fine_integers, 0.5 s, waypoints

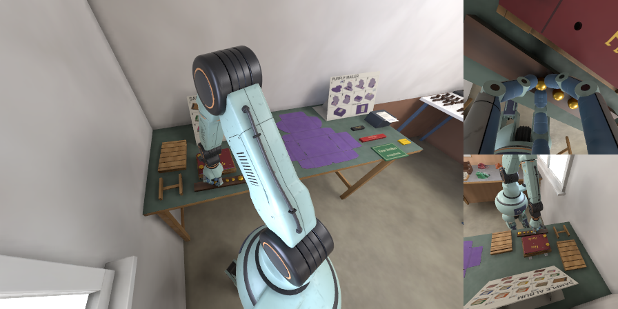R 386 -62 31, 0 1 -100, -44 -90 0, 13, tips 0 -14 146, 13 7 146, -13 7 146. Base. Head -43 50. Camera 27 157 731, 47 -45 -76, -69 -73 0
38595,-6249,3085,-30552,7118,89,1273,0,-1371,14608,1275,729,14599,-1274,733,14616,0,0,0,-7571,8652

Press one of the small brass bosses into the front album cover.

41799,-7431,9134,-30081,9091,101,0,0,-929,14416,801,467,14344,-735,379,14322,-5,1,0,-7549,8648
